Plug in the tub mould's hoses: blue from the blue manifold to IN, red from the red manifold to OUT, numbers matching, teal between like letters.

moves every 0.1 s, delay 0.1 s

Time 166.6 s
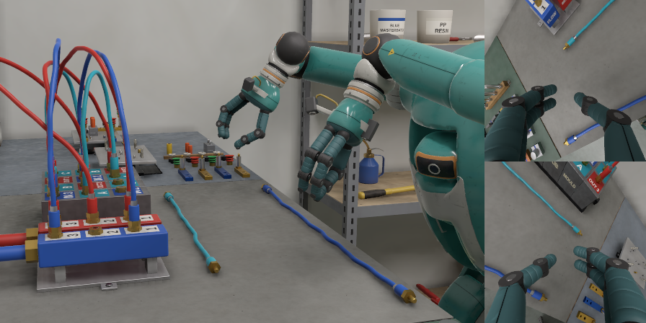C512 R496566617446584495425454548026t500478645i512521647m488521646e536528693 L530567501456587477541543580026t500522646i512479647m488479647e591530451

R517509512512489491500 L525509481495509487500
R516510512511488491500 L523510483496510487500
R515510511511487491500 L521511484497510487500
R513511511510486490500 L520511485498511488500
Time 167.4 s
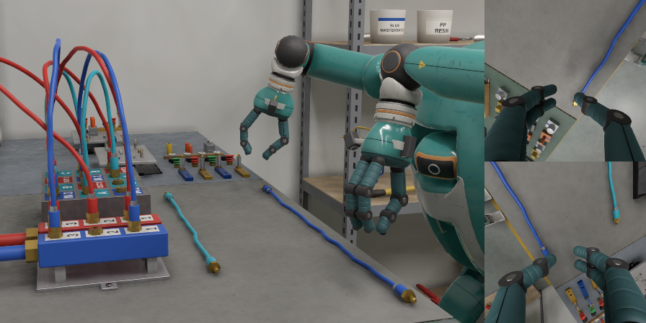C512 R510576627471595506404471501026t500478645i512521647m488521646e540526696 L550577487482596478578528557026t500522646i512479647m488479647e610524445

R509514507506486490500 L514514489501512489500
R508514506505486490500 L512514491501512490500
R507513505505487491500 L510513492501511491500
R506511504504489493500 L508511493501509492500
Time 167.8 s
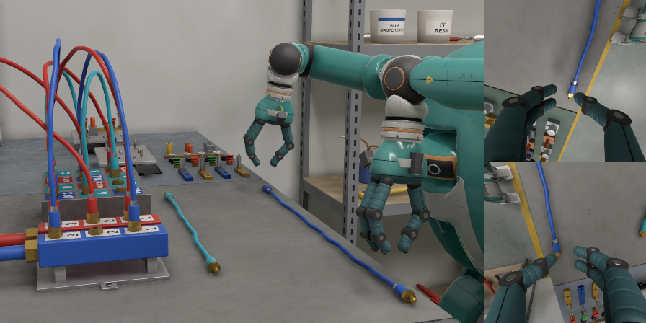C512 R514581630484598510403486478026t500478645i512521647m488521646e540527697 L556583482494598482590513542026t500522646i512479647m488479647e616524444

R504508503503492495500 L506508495501507494500
R502505502502495497500 L504505497501504497500
R501503501501498498500e499497498 L502503499501502498500
R500501501500499499500e501496500 L500502500500501499500
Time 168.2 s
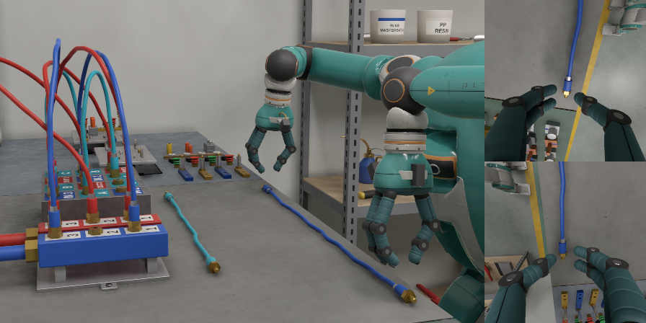C512 R516585631490599512406494467026t500478645i512521647m488521646e539529696 L558586480500599484594506534026t500522646i512479647m488479647e618524444

L500501500
hold
hold
hold
hold
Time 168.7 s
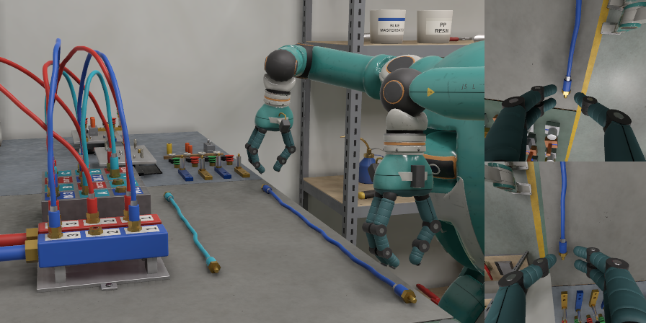C512 R516585631490599512406494467026t500478645i512521647m488521646e540528697 L559586480500599484594505533026t500522646i512479647m488479647e617524444

hold
R500499500 L499499500
L499498499
hold
L500500500
hold
R500502500 L501502500500501500500
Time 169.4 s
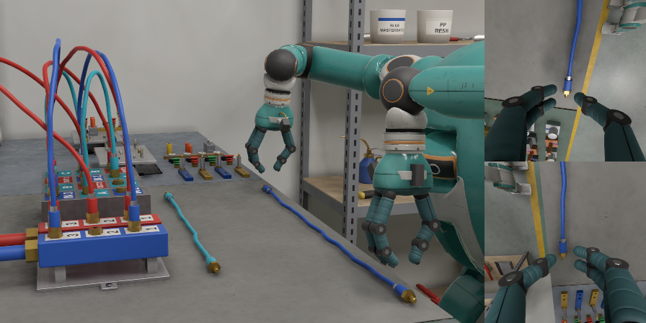C512 R516584631490599512406494467026t500478645i512521647m488521646e540528696 L558586480500599484594505533026t500522646i512479647m488479647e617524444

R500512502500503500500 L502512499500504500500
R500522504500506500500 L503522497500506500500
R500525503500505500500 L502525498
R500523502500503500500 L500522499500502500500
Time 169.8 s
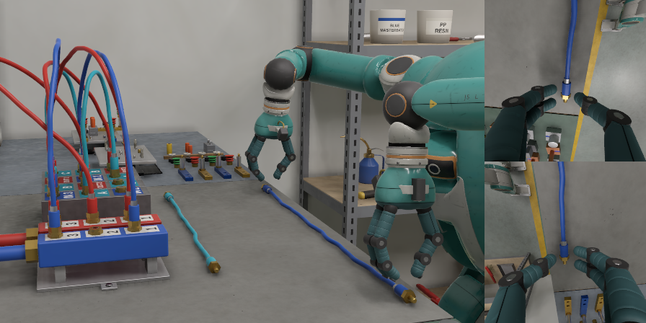C512 R516591632491599513404495472026t500478645i512521647m488521646e540530697 L559592480499599484596505528026t500522646i512479647m488479647e618525444

R500519501 L500518500
R499514500 L501515500
R500508500 L500508500
hold
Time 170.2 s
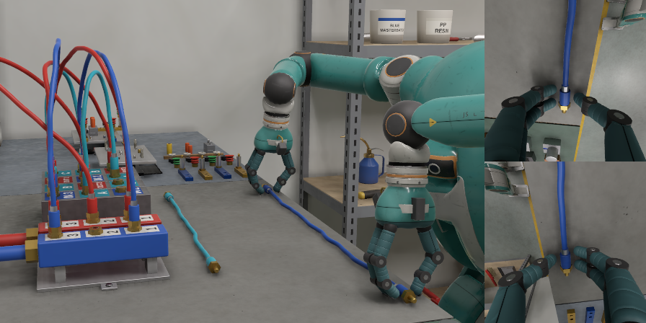C512 R516598633491599513404494474025t500479645i512521647m488521646e540533697 L560598480499599484596505527025t500521645i512479647m488479647e618528443

R499504499t500503501i500495500m500496500 L499508500t500497501i500506500m500505500
hold
Ri500495500m500496500 Lm500505500
Rt500504501i500494500m500496501 Lt500496501i500506500m500505500
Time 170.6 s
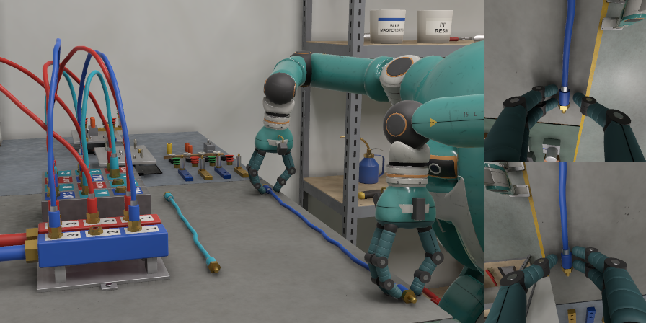C512 R516597633491599513404495474020t500480645i512517647m488518646e540533697 L560598480499599484596505527021t500520645i512482647m488483647e618528444

Rt500504500i500495500m500496500 Lt500496500i500506500m500505500
Rt500505500i500494500m500495500 Lt500496500i500506500m500505500
Rt500505500i500494500m500494500 Lt500495500i500506500m500505500
Rt500499500m500495500 Lt500498500i500506500m500505500
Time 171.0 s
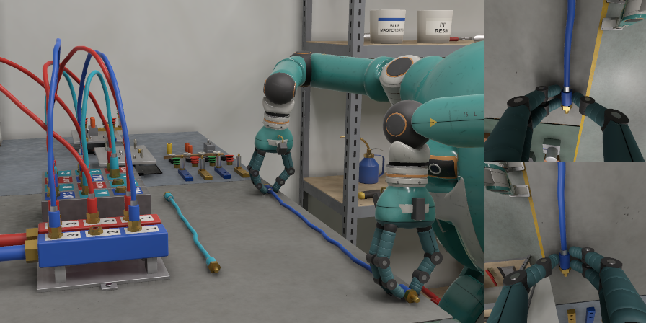C512 R516597633491599513404495474013t500483645i512513647m488514647e540533697 L559598480499599484596505527015t500518645i512486647m488487647e618528443

R499505500t500506498i500495498m500495498 Lt500501500i500506500m500500499
Rt500520491i500485493m500486493 Lt500494498i500505498m500506498
Rt500532482i500477488m500478488 Lt500480492i500515493m500516493
Rt500534479i500475486m500475486 Lt500468483i500524487m500525487
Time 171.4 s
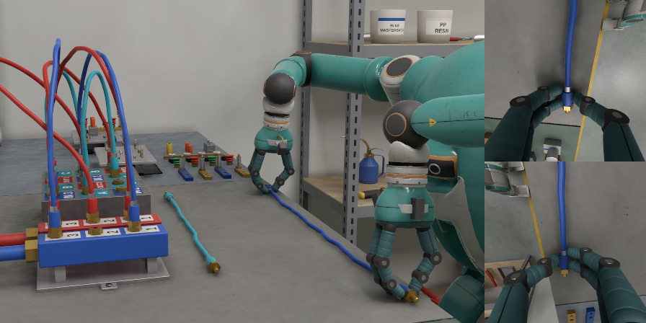C512 R516598633491599512404495474009t500485645i512510646m488511646e540533697 L559598480499599484596506527012t500518645i512488646m488489646e618528443

R499502500t500533480i500474486m500475486 L500505500t500466480i500526486m500527485
R500497499 L499501500
R500491498 L499495501m500526486
R500486498t500530483i500476488m500476488 L499488502
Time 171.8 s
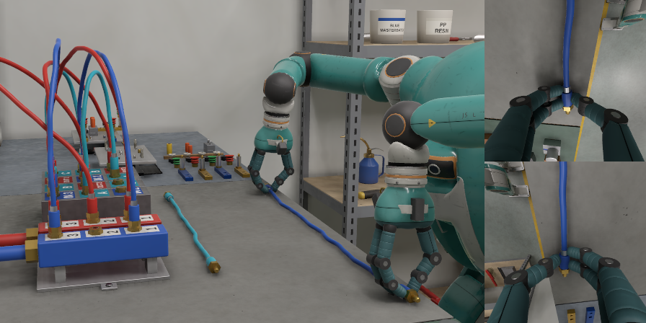C512 R516596632491599513404495474007t500486644i512510646m488511646e539533697 L559597480499599484596505527009t500516644i512489646m488491646e618528444

R501488498t500525487i500480490m500481490 L500487502t500472485i500522489m500522489
R501494499t500523488i500482491m500482491 Lt500477489i500519491m500518491
hold
hold
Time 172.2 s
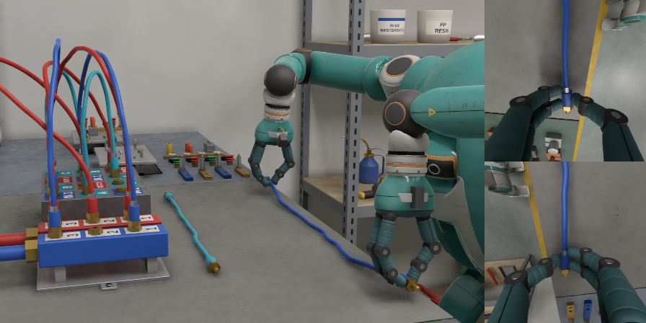C512 R516593632491599513404494474008t500486644i512511646m488511646e539532697 L559594480499599484596505527009t500516644i512489646m488491646e618527444

R499492495499504503500 L498492498504499502500
R499483491498508506500 L495484496508498504500
R499477488496511507500 L494480494510497506500
R499475486495512508500 L494479494511497506500
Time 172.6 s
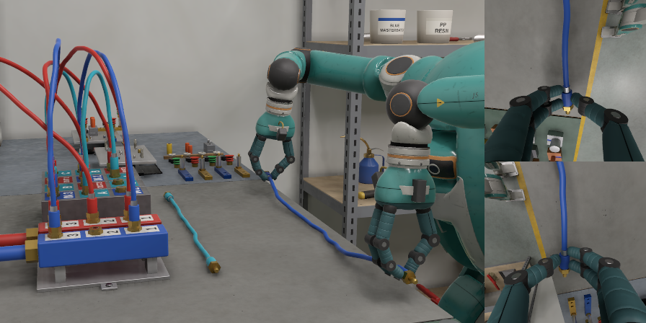C512 R516588629486598512402488482008t500486644i512511646m488511646e539531696 L557589479495600492595507529009t500516644i512489646m488491646e621524444

R499475484495513509500 L492477494512497507500
R498475483495513509500 L491477493512497507500
R497475482493513509500 L490478492513497507500
R497476480492513509500t500526486i500479490m500479490 L489478491513497508500
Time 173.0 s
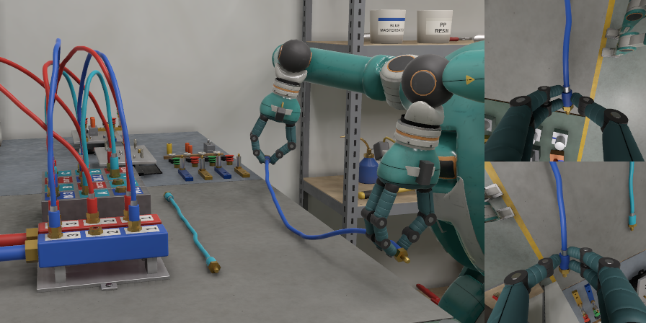C512 R514577622475596508403474502008t500486644i512511646m488511646e535529692 L554579477485598509593511535009t500516644i512489646m488491646e631516445

R497477479492513509500t500529483i500476487m500477488 L488479490513497508500
R497477477491512508500t500532481i500474486m500474486e488493484 L487480490513497508500
R496479475489511508500e489494484 L486482489513496508500
R496481472488510508500 L485483488513496508500
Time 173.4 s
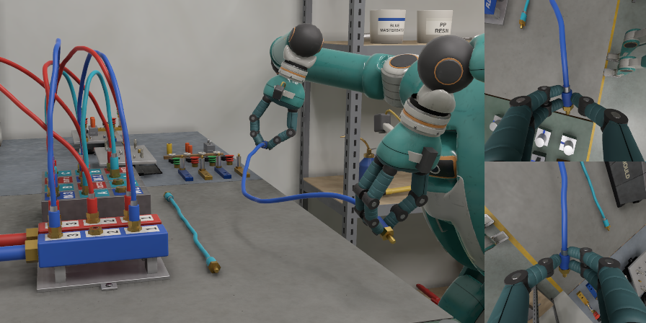C512 R512565611461592500411463527007t500486644i512511646m488511646e529526684 L547569472471591529589515544009t500516644i512489646m488491646e638510448

R496484470488509507500 L484486488513497507500
R495484469486508506500 L482486487513497508500
R495488469485506506500 L482490487512497507500
R496491469485504506500 L482492487511497507500
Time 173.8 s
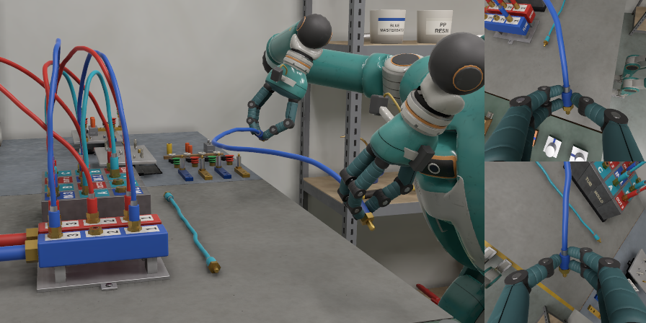C512 R510558597451586487419462545007t500486644i512511646m488511646e523527675 L539563467460580544585515551009t500516644i512489646m488491646e637511447

R496494471487503504500 L483494489510497506500
R496495475488502503500 L486497491508498505500
R497498486 L492499494
R500500496498500501500 L497499498501500501500
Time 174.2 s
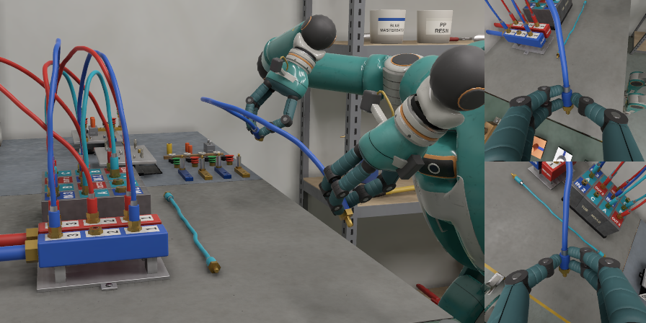C512 R508556587447581475423466554007t500486644i512511646m488511646e521529671 L533561463453572551582515555009t500516644i512489646m488491646e635514446

R500500500
hold
hold
hold
B502500497
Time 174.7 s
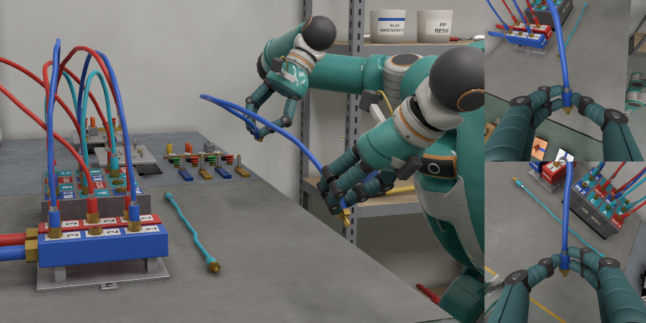C512 R508556586446581475423466554007t500486644i512511646m488511646e521530670 L533561463453572551582515555009t500516644i512489646m488491646e634514446

B510501485
B521503467
B532505451
B538505443
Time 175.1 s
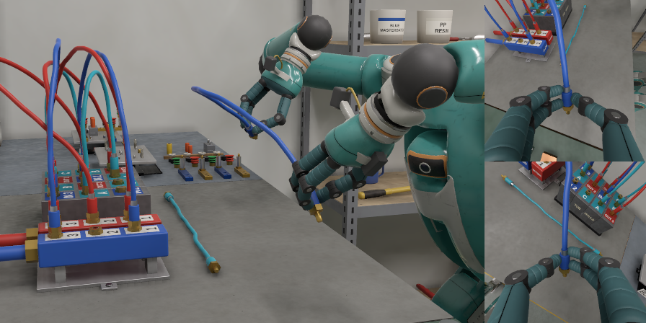C512 R502556594444580480428465560007t500486644i512511646m488511646e521530676 L515561469457572555587515548009t500516644i512489646m488491646e614514443

B538505442
B533504450
B523503464
B511501483
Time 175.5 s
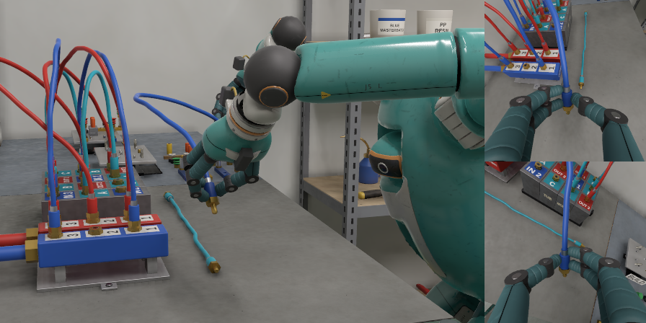C512 R490556608442581488438466571007t500486644i512511646m488511646e522530686 L484561482467572561593514534009t500516644i512489646m488491646e579514442

hold
hold
R502499500
hold
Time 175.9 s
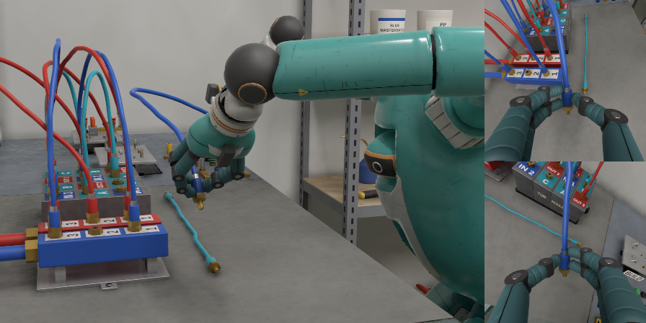C512 R490556609442581489439465571007t500486644i512511646m488511646e523529687 L484561483466572561593515534009t500516644i512489646m488491646e578514442

hold
hold
L501500500
hold
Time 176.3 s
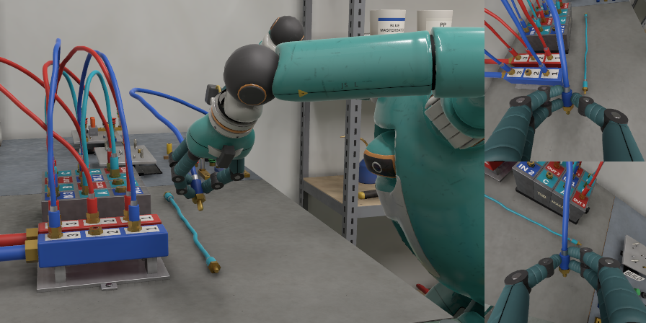C512 R490556609442581489438466571007t500486644i512511646m488511646e523529687 L484561483466572561593515534009t500516644i512489646m488491646e578514442

hold
hold
hold
R496500490495499502500 L494500497503499501500
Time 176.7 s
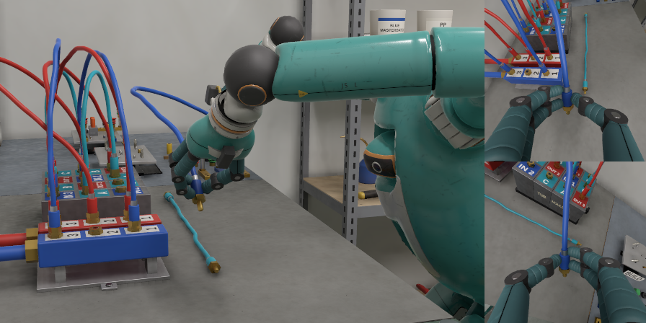C512 R490556609442581489438466571007t500486644i512511646m488511646e522529687 L484561483466572561593515534009t500516644i512489646m488491646e578514442

R491500479490499505500 L487500494506498502500
R488501473487499506500 L482501492508498502500
R487502471486498507500 L479502492509498502500
R486502469485497508500 L478502492510498503500
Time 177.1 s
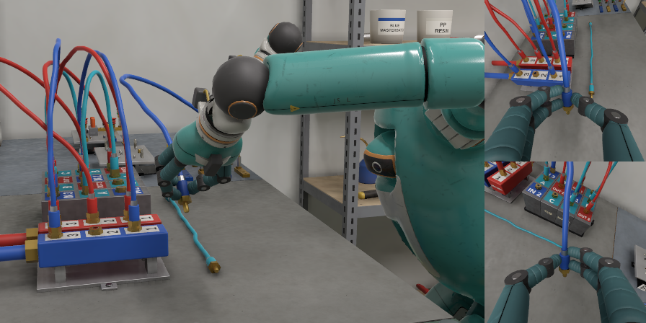C512 R486556599437574476440472575007t500486644i512511646m488511646e521534685 L478561480463565566592514537009t500516644i512489646m488491646e575517442

R485503468485498508500 L477502493510498503500t500475488i500521489m500519490
R483503468485498507500 L476503495510498503500t500477489i500520490m500518491
R482503467484497508500e497525490 L476504496510498504500
R481504466484498509500e497527487 L476504497510498504500
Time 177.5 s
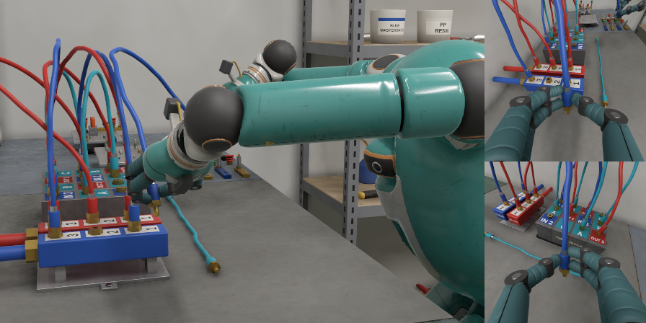C512 R477557583430556457439484578007t500486644i512511646m488511646e518546679 L466562478458551575590512542009t500516644i512489646m488491646e565527442

R480505465485498509500 L475504500510498504500e480529505
R476505463485498508500 L474505505511498504500e480535507
R472506463486498509500 L475507510512498505500e481536508
R468505465488498510500 L476505517512498506500e483536510
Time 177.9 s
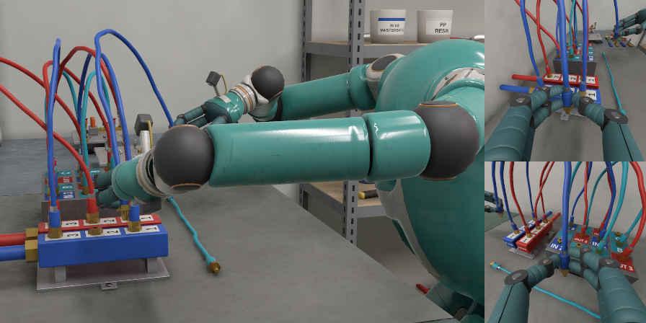C512 R468558568426538445439493579007t500486644i512511646m488511646e516556673 L456564479454537581588510546009t500516644i512489646m488491646e558537444

R466508468491499509500 L478508524511499505500e484536512
R467504472492500509500 L481503525509499505500e487530512
R470506476493500508500 L486505524508500504500e489527512
R476504481495500507500 L490503518506500504500e492521510
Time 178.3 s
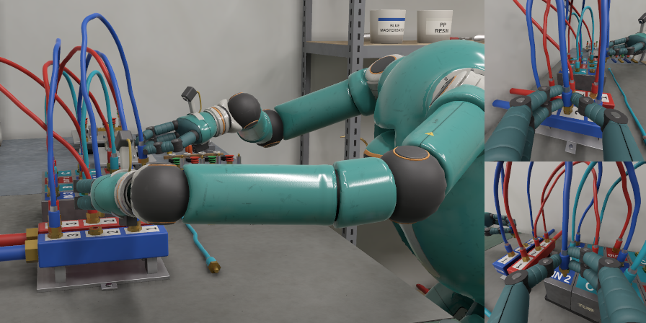C512 R452561553422519440438495579007t500486644i512511646m488511646e515569658 L447566490451519585587509549009t500516644i512489646m488491646e549555451

R482502486496500505500 L493502513504500503500e495514507
R489501492497500503500 L496501508e497510505
R494500496 L498500504501500501500e498507504
Le499505503
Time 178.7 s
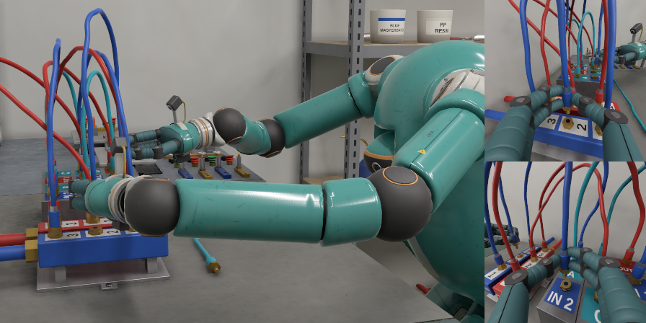C512 R447562549422512439438496579007t500486644i512511646m488511646e515572654 L444567494450514585587509549009t500516644i512489646m488491646e548559453

hold
hold
hold
hold
R502506502502500500500 L501507498e501507502
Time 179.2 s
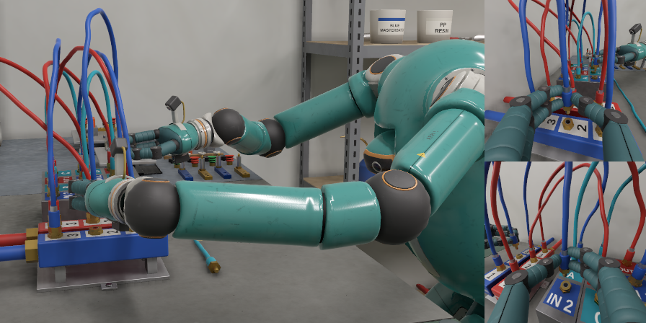C512 R447562549421512439439496579007t500486644i512511646m488511646e516572653 L444567494450514585587509549009t500516644i512489646m488491646e548560454

R503513503504500499500 L502513496499500499500e501512504
R501513501 L501513498e500512504
R499507499 L499507501e499508504
R498506498 L498505503e498507505
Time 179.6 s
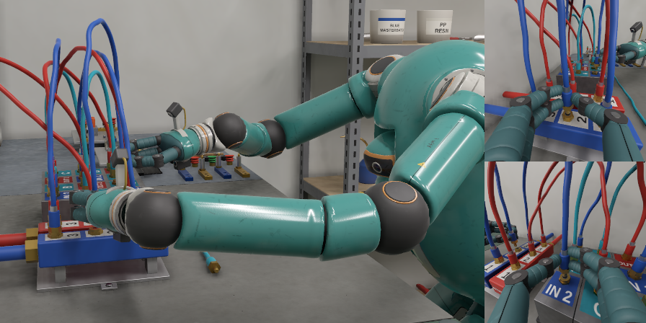C512 R447567550422515440438493579007t500486644i512511646m488511646e516573654 L445572494450515585587509549009t500516644i512489646m488491646e547565455

R497504498 L498503502e498505504
R498504499 L499505502e499504503
R498505499 L499505502
R499506499 L499505501
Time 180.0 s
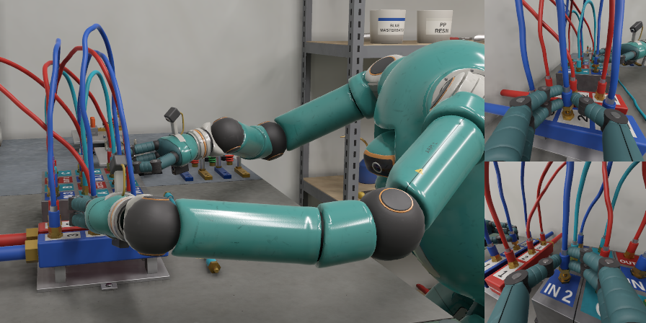C512 R446568549422515440438493578007t500486644i512511646m488511646e516574653 L444573494450515585587509549009t500516644i512489646m488491646e547567457

R500508500 L500507501
R499507500 L500507501t500474487i500523488m500520490
Lt500471484i500525486m500523488
Lt500468482i500528484m500525486
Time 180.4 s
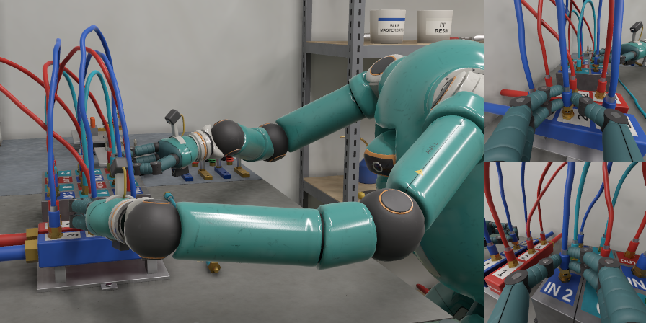C512 R446569549422514440438493578007t500487644i512511646m488511646e517575653 L444574494450515585587510549009t500516644i512489646m488491646e547567457

L499503501
hold
hold
hold
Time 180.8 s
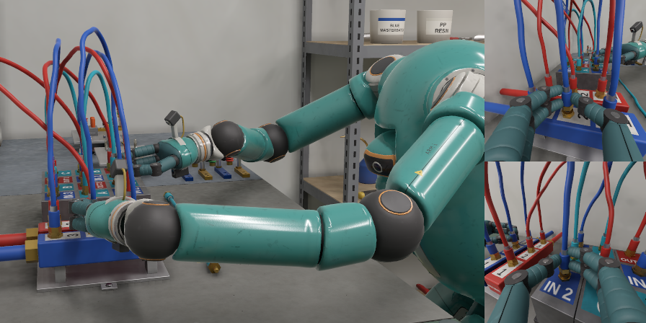C512 R446570549422515440438493579007t500487644i512511646m488511646e517575653 L444575494450515585587509549009t500515644i512489646m488491646e547567457

hold
hold
R499507500 L500506501499500500500
R499510500501500499500 L500510501
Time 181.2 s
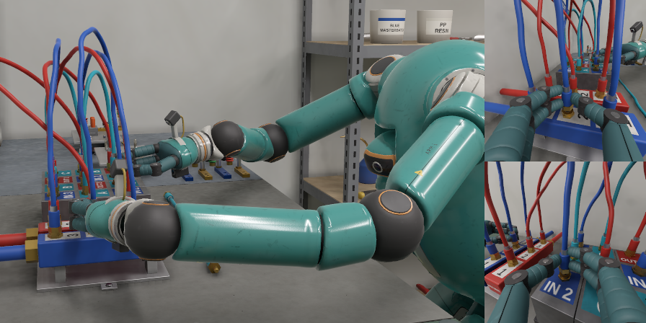C512 R446570549422514440438493578007t500487644i512511646m488511646e517576653 L444575494450515585587510549009t500515644i512489646m488491646e547567457

R498513500 L499514501499500499500
R498516499 L499517502
R497519499502501497500 L498519502498500498500
R497522499 L498522502498500497500t500468481i500526486m500526486
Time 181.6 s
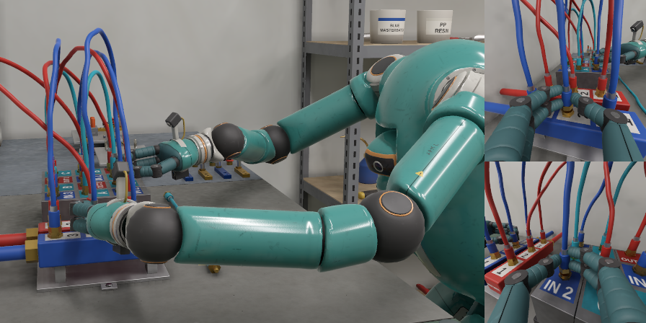C512 R447571549421514440438493579007t500487644i512511646m488512646e518576652 L444576495449515585586511549009t500515644i512489646m488491646e547568458

R497524499 L498522502
R496524499 L498525503498500497500
R496525498502500496500 L498525503
R496523499 L498523503
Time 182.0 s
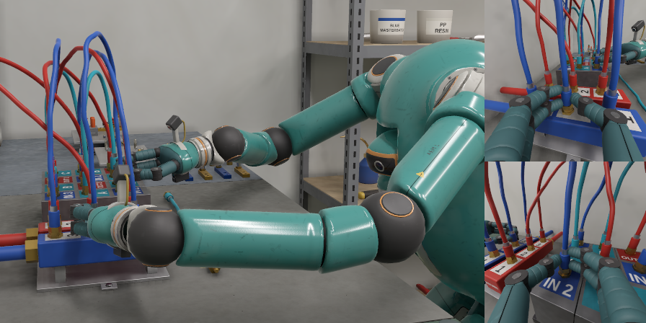C512 R447572549421513440439492579007t500487644i512511646m488512646e518578652 L444577495449515585586511550009t500515644i512488646m488491646e546569458

R497513500502500497500e499498502 L498513501499501497500
R498503500501500498500e497496503 L499502500500501498500t500476487i500521490m500520490
R499499501t500523488i500481491m500481491e498496502 L500498499t500491496i500507497m500507497
R499497501500501499500t500506497i500496497m500496497e498495501 L500496499t500501500i500499500m500499500
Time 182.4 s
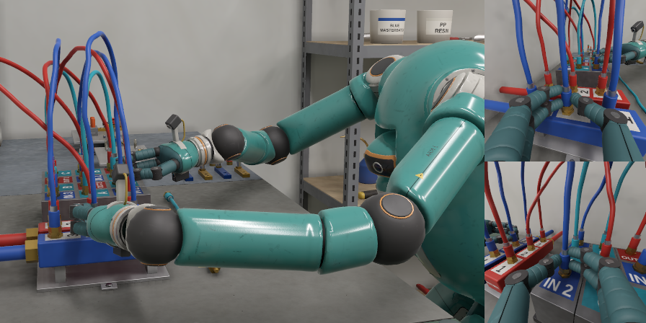C512 R447571549422514440438493578007t500487644i512511646m488512646e518577653 L444576495450515585586510549009t500515644i512488646m488490646e547569458

R499496501t500494501i500507500m500506500e499495501 L500496500t500502500i500498500m500498500
R500497501500500500500t500493501i500508500m500508500 Lt500502500i500496500m500497500
Rt500493502i500509501m500508501
Rt500496501i500504501m500504501 Lt500501500m500498500
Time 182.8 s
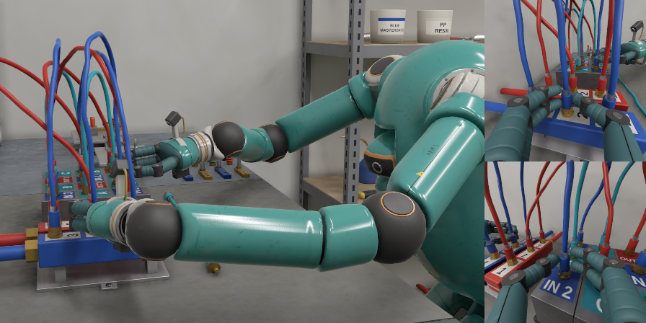C512 R447570549421515440439493579021t500480645i512518646m488518646e517575653 L444575494450515585586510549015t500518644i512485646m488487646e547568457

Rt500499500
hold
Rt500501500
R500502499 L501503499i500498500m500495500
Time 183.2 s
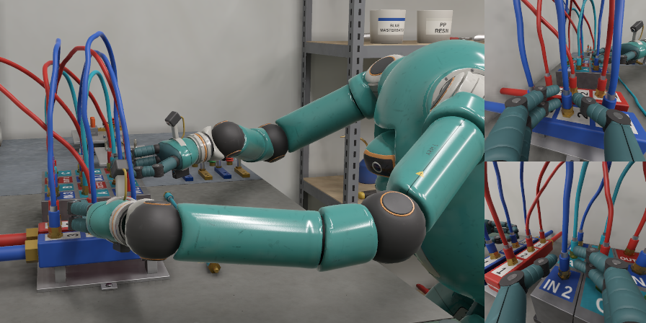C512 R447570549421515440439493579023t500479645i512520647m488520647e517575653 L444575494450515585586510549017t500519644i512484646m488486646e547568457

Lt500500501i500497500
Lt500501501
hold
hold
R510500508502500497500 L505499491497500498500
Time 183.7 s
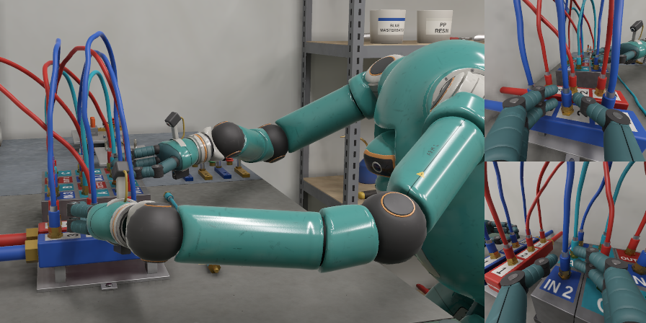C512 R447570549421515440439493579023t500480645i512520647m488520647e517575653 L445575494450515585586510549021t500519645i512481646m488482646e548568457

R521498516504500495500 L512497480494500496500
R528496522505500494500 L519494471491500495500
R530496524506500492500e500483526 L525493466488501494500
R531495527508500491500e499477527 L533491467485502494500
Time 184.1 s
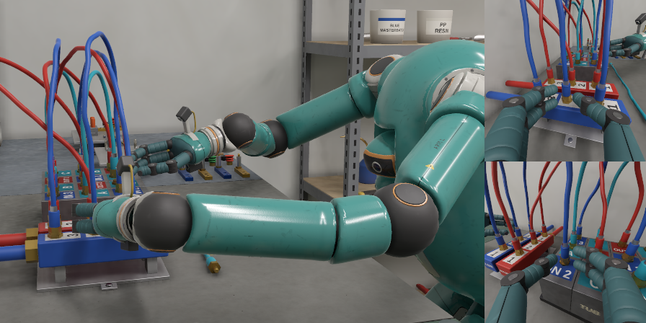C512 R454570555422523441438493578023t500480645i512520647m488520647e518573660 L449574486450525583587509549022t500520645i512481646m488481646e551563452

R531494529509501491500e499476525 L540491471484503494500
R528493531510503490500e498474521 L547492480484504495500e539463477
R523494532512504489500e497470517 L549493489484505496500e542459481
R518494532514504489500 L545494498486505497500
